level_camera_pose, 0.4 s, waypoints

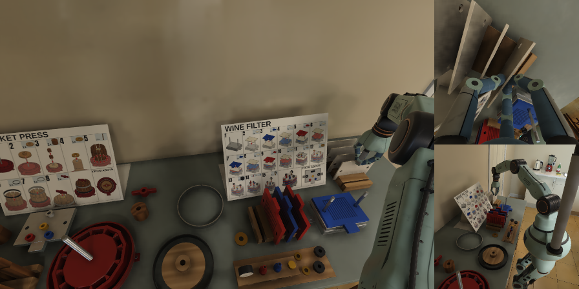R 563 599 529, 0 100 -1, 16 -1 -99, 0, tips 0 -10 145, 6 4 145, -5 4 145. Base. Head -9 44. Camera 1561, 0 69 72, 100 0 0
R641650382500600499516499401000t500500500i500500500m500500500 B500500500 E500500

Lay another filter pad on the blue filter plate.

R640616380498600505519506402016t500519489i477486482m522486481
